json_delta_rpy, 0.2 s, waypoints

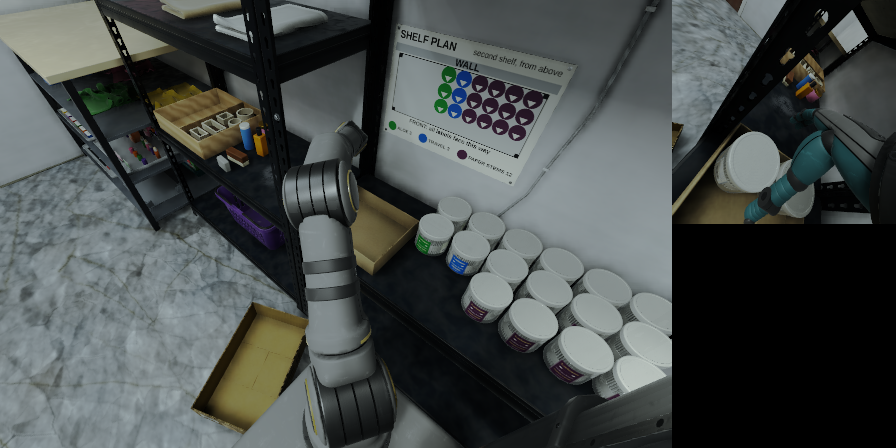R 484 -371 689, 0 0 -100, 98 -17 0, 81, tips 13 -24 96, 18 102 96, 3 103 97. Base. Head -48 47. Camera -6 99 1245, 46 -51 -73, -74 -67 0

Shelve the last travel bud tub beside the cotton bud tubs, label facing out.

{"arm": {"position": {"x": 3.7, "y": 1.3, "z": -0.6}, "rotation": {"roll": -0.1, "pitch": -0.3, "yaw": 0.1}, "thumb": {"thumb_x": -0.3, "thumb_y": 0.6, "thumb_z": 0.3}, "index": {"index_x": 0.1, "index_y": 0.2, "index_z": -0.3}, "middle": {"middle_x": 0.0, "middle_y": 0.1, "middle_z": -0.1}}, "head": {"pan": -0.1, "tilt": 0.0}}
